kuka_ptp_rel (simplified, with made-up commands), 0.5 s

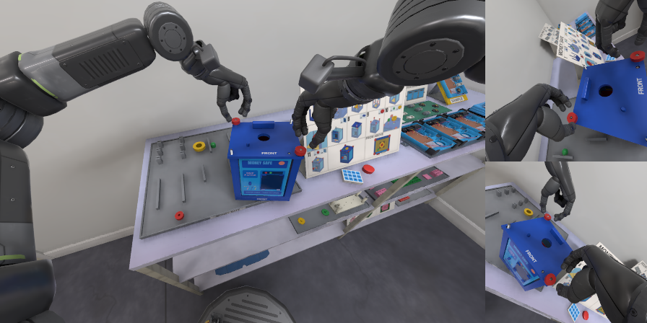R joints 136 36 -99 113 93 -68 51, 462 -59 243, 2 -4 -100, 88 48 -1, 30, tips 15 24 124, 24 69 125, 6 69 126, -10 40 66, -22 39 59. L joints 122 45 -93 97 101 -62 13, 545 123 234, 2 -5 -100, -75 67 -4, 30, tips 15 -24 124, 24 -70 126, 6 -69 125, -10 -40 66, -22 -39 60. Torso joints 189. Base. Head 12 38. Camera 155 18 471, 67 16 -73, 20 -98 -3

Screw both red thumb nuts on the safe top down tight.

R: PTP_REL {A1 -1.00, A2 0.06, A3 0.11, A4 3.70, A5 -1.01, A6 0.95, A7 4.51}
L: PTP_REL {A1 -0.90, A2 -0.25, A3 -0.45, A4 0.13, A5 -0.48, A6 -0.38, A7 0.13}
L: GRIP(30.6)
